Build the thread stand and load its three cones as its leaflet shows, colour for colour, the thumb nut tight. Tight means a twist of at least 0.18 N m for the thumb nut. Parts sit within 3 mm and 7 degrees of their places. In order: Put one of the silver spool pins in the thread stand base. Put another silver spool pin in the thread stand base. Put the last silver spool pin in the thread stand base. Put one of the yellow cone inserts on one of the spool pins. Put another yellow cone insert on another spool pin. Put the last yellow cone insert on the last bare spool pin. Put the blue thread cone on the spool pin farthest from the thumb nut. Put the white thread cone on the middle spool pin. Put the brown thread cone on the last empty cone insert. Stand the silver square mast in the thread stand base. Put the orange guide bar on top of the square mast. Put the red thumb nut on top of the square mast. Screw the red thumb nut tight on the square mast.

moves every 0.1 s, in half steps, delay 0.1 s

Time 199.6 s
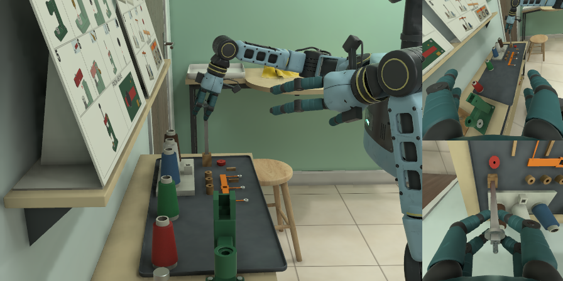C519 R486605635464593497507500400006t519491631i519514631m481505630r481495630e579572653 L542555470448543574585529543112t519566631i519434631m481434631r481566631e587605419

R502454499
R504454499
R499450492
R496448482
R479456454
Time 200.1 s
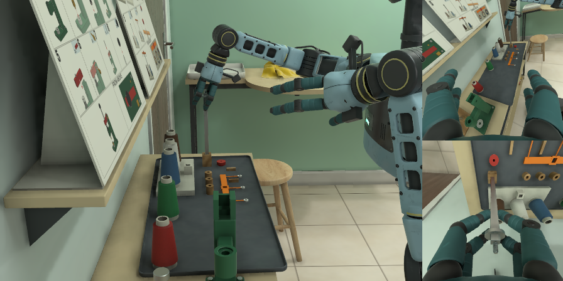C519 R486596635464593497507500400006t519491631i519514631m481505630r481495630e576571652 L542555470448543574585529543112t519566631i519434631m481434631r481566631e587605419

R463472422
R448484393
R442490376
R447498383498500501500
R455506401
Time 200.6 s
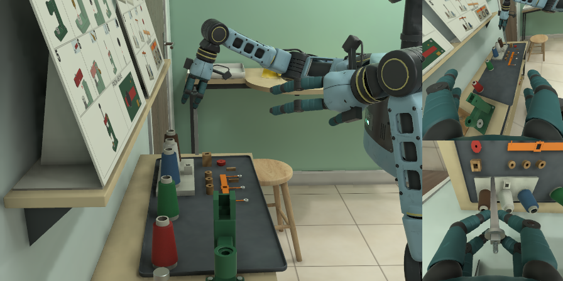C519 R478592619465593497507500400006t519491631i519514631m481505630r481495630e564572646 L542555470448543574585529543112t519566631i519434631m481434631r481566631e587605418

R471510432
hold
hold
hold
hold
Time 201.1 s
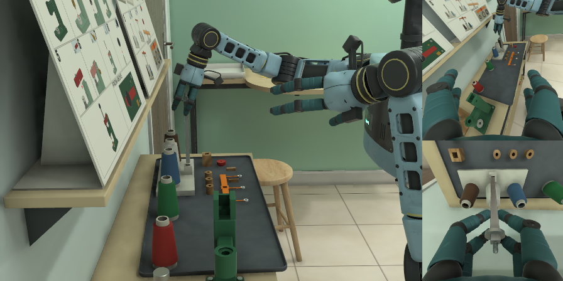C519 R473593608464593497507499400006t519491631i519514631m481505630r481495630e556574639 L542555470448543574585529543112t519566631i519434631m481434631r481566631e587605418

R502498499
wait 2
R500502500
R500508500
R500514500
R503518501
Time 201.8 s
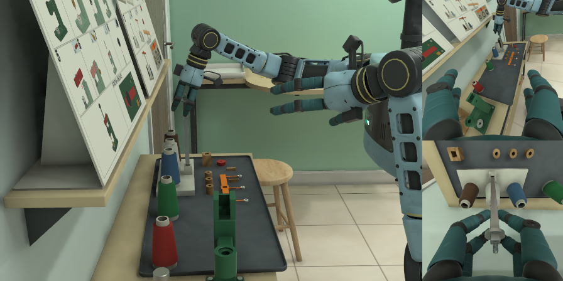C519 R472594608464593497507499400006t519491631i519514631m481505630r481495630e556574639 L542555470448542574585529543112t519566631i519434631m481434631r481566631e587605419

R503522501
R503526501
R502532499
R502534499499500498500e508506505
R502526499
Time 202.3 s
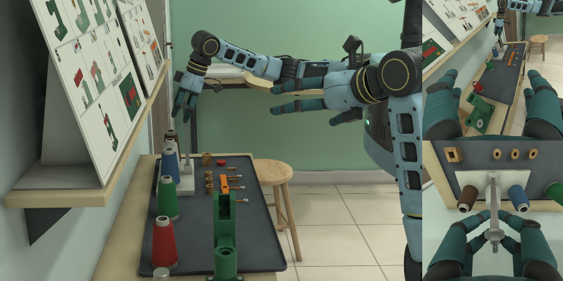C519 R472599608464593497507499400006t519491631i519514631m481505630r481495630e557576639 L542555470448542574585529543112t519566631i519434631m481434631r481566631e587605419

hold
Rt500514493i500475487
R504500501
hold
hold
Rt500511495i500480491m500485492r500515492
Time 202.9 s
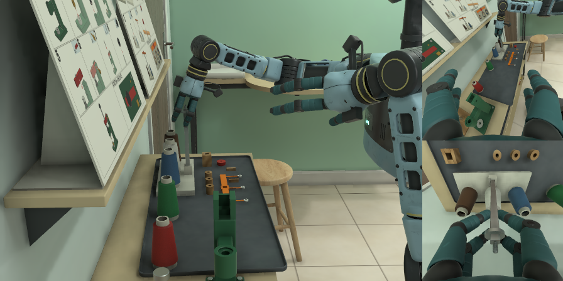C519 R472602608465594496507499400007t519491631i519514631m481506630r481494630e557576640 L542555470448542574585529543112t519566631i519434631m481434631r481566631e587605418

Rt500504499i500493498m500495498r500505498
Rt500499500i500501500m500501500r500499500
Rt500497500i500503500m500503500r500497500
Rt500495500i500505500m500505500r500495500
Rt500488499i500512499m500513500r500487500
Rt500490500i500508500m500513501r500487501
Ri500502500
hold
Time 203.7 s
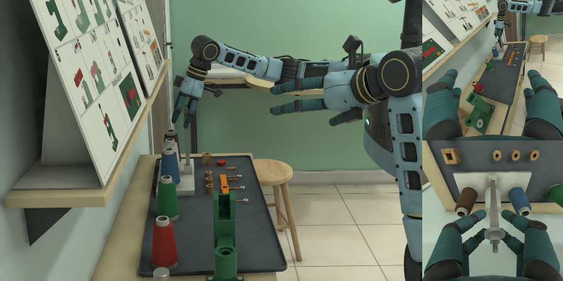C519 R472602608465594496507499400029t519479631i519524631m481518631r481482631e557576640 L542555470448542574585529543112t519566631i519434631m481434631r481566631e587605419

hold
Rm500502500
Rr500499500
Rm500501500
hold
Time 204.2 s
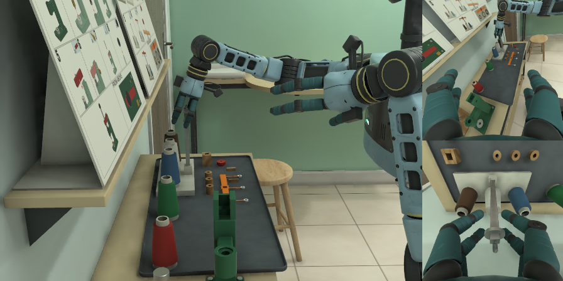C519 R472602608465594496507499400028t519478631i519522631m481522631r481479631e557576640 L542555470448542574585529543112t519566631i519434631m481434631r481566631e587605419

hold
hold
R509478501
R518456502
R524438502500496500500
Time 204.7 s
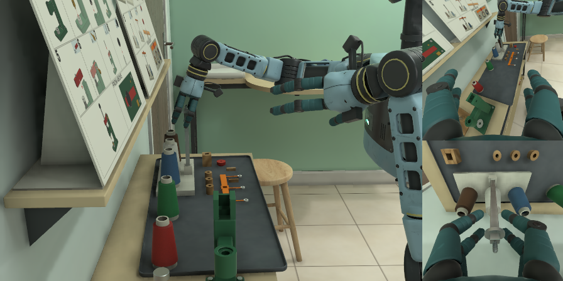C519 R473601608465594496507499400028t519478631i519522631m481522631r481478631e557576640 L542555470448542574585529543112t519566631i519434631m481434631r481566631e587605418

R528434496501488497500
R532436478502466493500
R539444454504440488500
R548476433508414482500
R555518423511396479500
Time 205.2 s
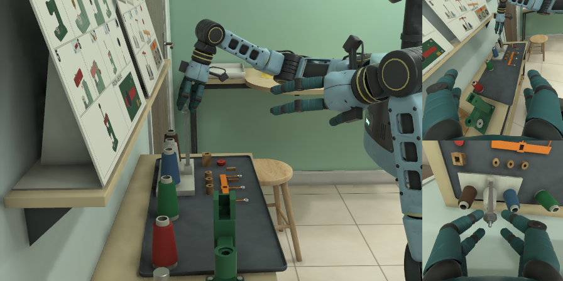C519 R478590606468594493521499402028t519478631i519522631m481522631r481478631e557572640 L542555470448542574585529543112t519566631i519434631m481434631r481566631e587605419

R559564423513392478500
R562598431514396480500
R565620438515406484500
R564630442515414488500
R564632442516420490500
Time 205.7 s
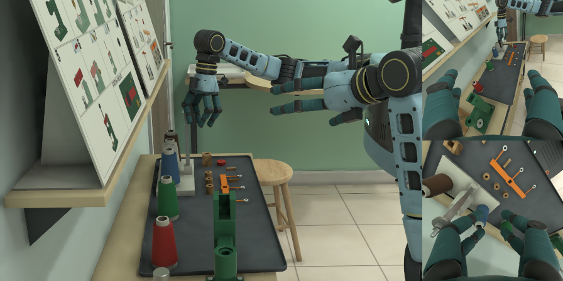C519 R489601592488598487577501436028t519478631i519522631m481522631r481478631e555576637 L542555470448543574585529543112t519566631i519434631m481434631r481566631e587605418

R565632438516424492500e504538492
R565628434517426494500
R564622430516428496500
R554602438514434497500
R542580451512444498500
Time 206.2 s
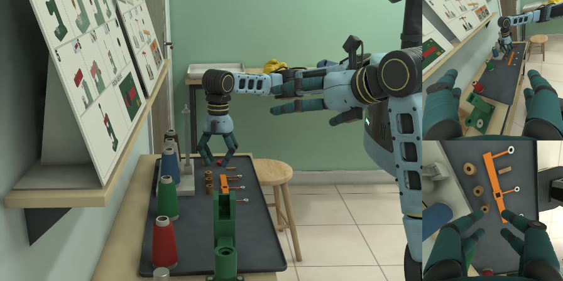C519 R501626580498600495598501483028t519478631i519522631m481522631r481478631e555584636 L542555470448543574585529543112t519566631i519434631m481434631r481566631e587605418

R527550469508462499500
hold
hold
R504502499500496500500
hold
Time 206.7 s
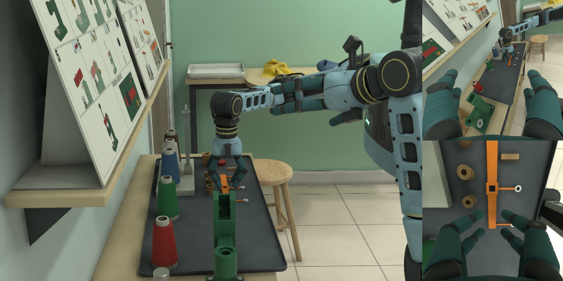C519 R506637573500600501600500508028t519478631i519522631m481522631r481478631e554588633 L542555470448542574585529543112t519566631i519434631m481434631r481566631e587605419

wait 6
R501500502
hold
R501500504
hold
hold
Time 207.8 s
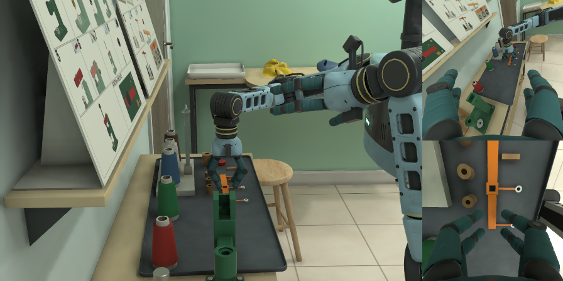C519 R506637574500600500600500509028t519478631i519522631m481522631r481478631e554588633 L542555470448542574585529543112t519566631i519434631m481434631r481566631e587605419

hold
R504516499i500499500m500499500r500501500
R504532499498502501500t500506499i500491498m500491498r500509498
R506542498t500501500i500499500m500499500r500501500
R504542501t500508497i500488496m500489496r500512496
R503536501t500499501i500503501m500502501r500498501
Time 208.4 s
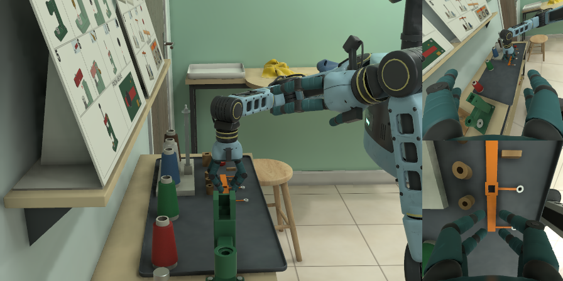C519 R506641573500600500600500509020t519481631i519518630m481518630r481482630e555589633 L542555470448542574585529543112t519566631i519434631m481434631r481566631e587605419

R503528501i500503501m500503501r500497501
R503518501
hold
hold
Ri500501500
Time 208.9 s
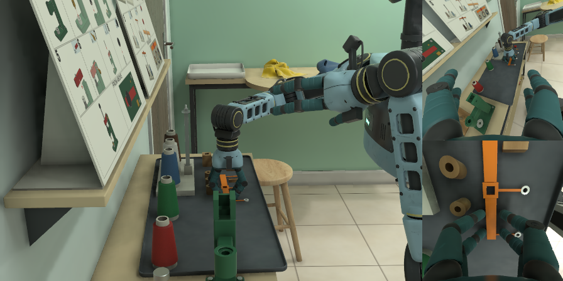C519 R506646573500600500600500508022t519480631i519519631m481519631r481481631e555591633 L542555470448542574585529543112t519566631i519434631m481434631r481566631e587605419

hold
hold
Rt499506499i500495500m500496500r500505500
hold
Rt500506500i500495500m500496500r500505500
Rt501500500i500495500m500496500r500505500
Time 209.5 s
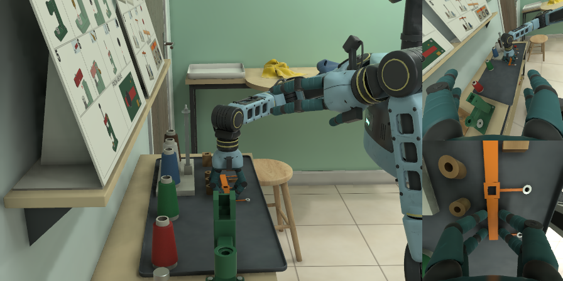C519 R506646573499600500600501508016t518485631i519517631m481517631r481484631e556591633 L542555470448542574585529543112t519566631i519434631m481434631r481566631e587605419

Rt500499500i500500499m500501500r500505500
Rt500505498i500493498m500494498r500506498
Rt500512496i500484493m500484494r500515493
Rt500517493i500475488m500475488r500523487
Rt500516492i500474487m500474487r500524487
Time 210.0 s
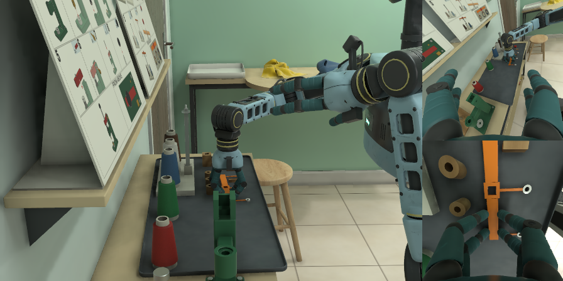C519 R506646573499600500600501508012t519487631i519515631m481516631r481487631e556591633 L542555470448542574585529543112t519566631i519434631m481434631r481566631e587605419

Rt500515493i500476488m500476488r500522488
Rt500507497i500486494m500486494r500513494
R501496502t500509496i500485492m500485493r500514493
R501480502i500483492m500484492r500515492
R498460505500512500500t500510495i500482491m500483491r500517491
R493436515500536500500
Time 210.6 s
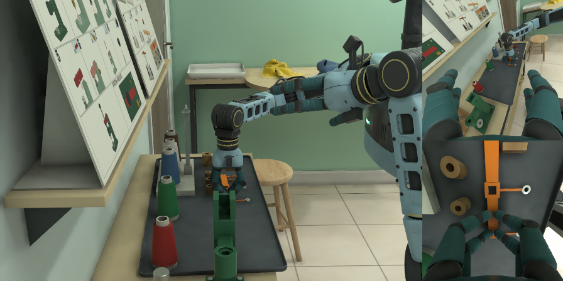C519 R506645573500600500600500508001t519492629i519509629m481509629r481492628e555591633 L542555470448542574585529543112t519566631i519434631m481434631r481566631e587605419

R484416531500564500500
R475396549500590500500
R468382563500604500500
R466374570500612500500
R467370572500616500500e495440515
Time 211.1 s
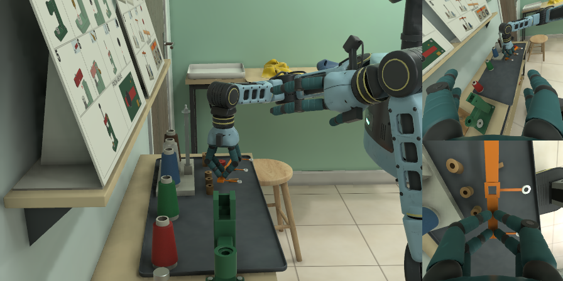C519 R503629579499600500595501468001t519491629i519509629m481510629r481492629e555586635 L542555470448542574585529543112t519566631i519434631m481434631r481566631e587605419

R469370571499620498500e495422517
R472372568499622498500e495408515
R475378565499622498500e498404513
R476386562500622500500e500410506 Le500502500
R475394560502622499500e500420500
